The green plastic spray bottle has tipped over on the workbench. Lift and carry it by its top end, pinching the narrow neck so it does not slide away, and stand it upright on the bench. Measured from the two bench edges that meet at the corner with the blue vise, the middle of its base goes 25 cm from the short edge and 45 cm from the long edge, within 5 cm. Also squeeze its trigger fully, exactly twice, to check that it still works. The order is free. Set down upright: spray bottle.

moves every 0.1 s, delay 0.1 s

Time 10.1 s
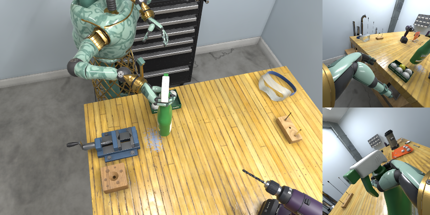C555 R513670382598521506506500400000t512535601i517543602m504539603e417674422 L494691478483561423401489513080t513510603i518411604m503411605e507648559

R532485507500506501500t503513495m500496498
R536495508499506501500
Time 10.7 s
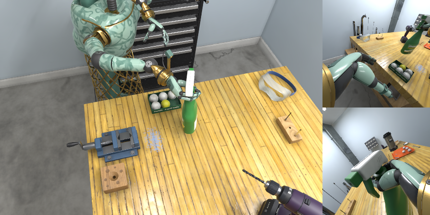C555 R536668384598521496496501400000t512535602i517543603m503539603e440669427 L494691478483561423401489513080t513510603i518411604m503411605e507648559

R511516506
R509517506
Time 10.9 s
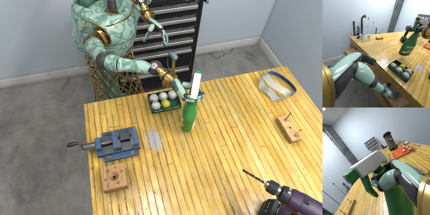C555 R539672385598520494494500400000t512535602i516542602m504539603e444671428 L493691478483561423401489513080t513510603i518411604m503411605e506648559

R507514505
R502507504500500502500
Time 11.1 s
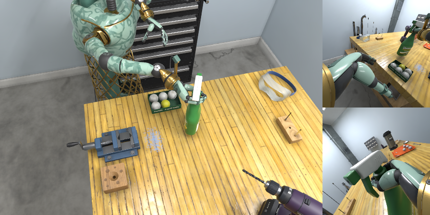C555 R541675385598520494494500400000t512535602i516542602m505539604e447673429 L493691478483561423401489513080t513510603i518411604m503411605e506648559

hold
hold
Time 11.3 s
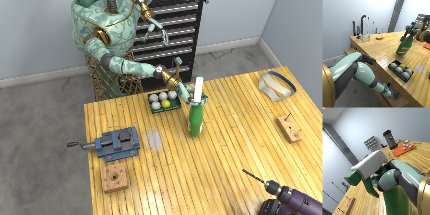C555 R542677385598521494494500400000t512535602i516542602m505539604e448674429 L494691478483561423401489513080t513510603i518411604m503411605e507648559

hold
hold
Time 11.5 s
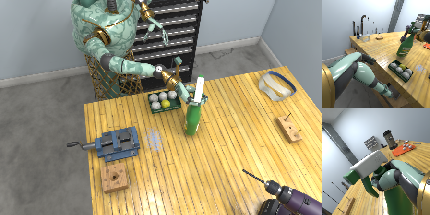C555 R542676385598521494494500400000t512535602i516542602m505539604e448673429 L493691478483561423401489513080t513510603i518411604m503411605e506648559

R498503504
R499508504499500501500
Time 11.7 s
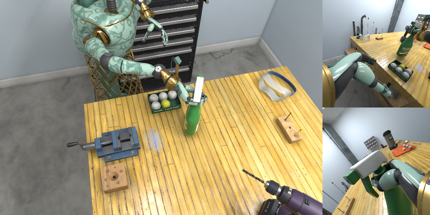C555 R542677385598521494494500400000t512535602i516542602m505539604e448673429 L493691478483561423401489513080t513510603i518411604m503411605e506648559

R498509504
R497509503499500500500
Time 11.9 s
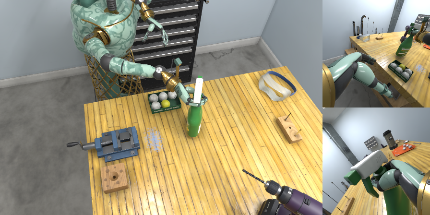C555 R542679385598521494494499400000t512535602i516542602m505539604e448674429 L494691478483561423401489513080t513510603i518411604m503411605e507648559

R496507503
R497507504500500500500t502511496i500494498m500496498
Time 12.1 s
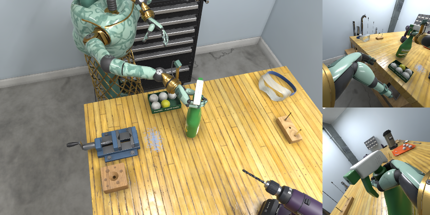C555 R542681385598521494494499400000t512535602i516542602m505539604e447675428 L494691478483561423401489513080t513510603i518411604m503411605e507648559

R497506504500501499500t500504499i500498499m500499499
R498504504500501497500t500499500i500501500m500501500
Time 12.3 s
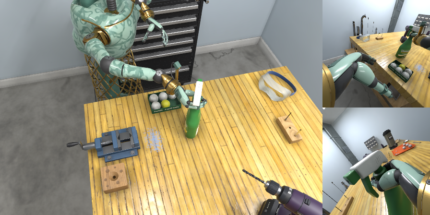C555 R542682385598520494494499400000t512534602i516543603m505539604e447676428 L493691478483561423401489513080t513510603i518411604m503411605e507648559

R498507503500500497500t500498500i500502500m500502500
R499511502500500496500t500500499i500499500m500500499
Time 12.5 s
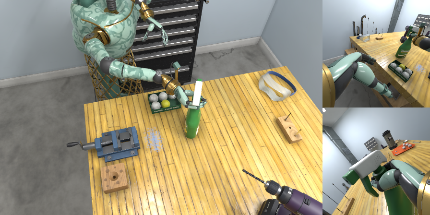C555 R542683385598517493494499400000t512533602i516544603m505540604e447678428 L493691479483561423401489513080t513510603i518411604m503411605e507648559

R500512501500500495500t500499500i500501500m500501500
R499510501500500495500t499495500i500505500m500506500
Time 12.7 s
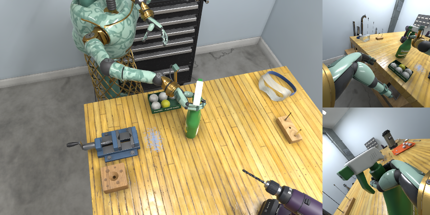C555 R542685385599513494494499400000t513533602i516544603m505541604e447680427 L493691478483561423401489513080t513510603i518411604m503411605e507648559

R498506502500500495500t500485502i500519502m500519502
R497502503500500496500t500493502i501512502m500511501
